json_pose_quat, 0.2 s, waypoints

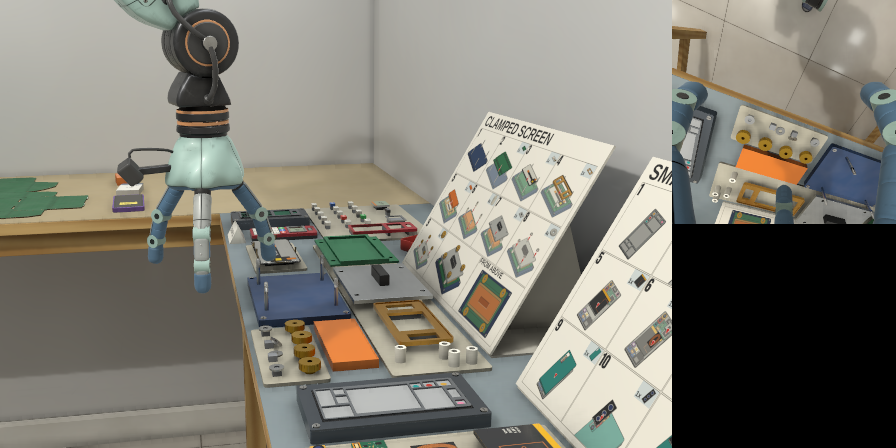R 339 96 142, 0 0 -100, 3 100 0, 141, tips 0 -79 147, 68 39 147, -68 39 147. Base. Camera 405 -845 410, 9 97 -24, 100 -9 -1
{"arm": {"position": [0.339, 0.096, 0.142], "rotation": [0.000, 0.016, 1.000, 0.000], "gripper": 0.141, "thumb": [0.000, -0.079, 0.147], "index": [0.068, 0.039, 0.147], "middle": [-0.068, 0.039, 0.147]}, "base": [0.000, 0.000, 0.000]}

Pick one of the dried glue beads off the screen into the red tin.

{"arm": {"position": [0.361, 0.129, 0.140], "rotation": [0.000, 0.085, 0.996, 0.000], "gripper": 0.121, "thumb": [0.000, -0.068, 0.146], "index": [0.059, 0.034, 0.146], "middle": [-0.059, 0.034, 0.146]}}
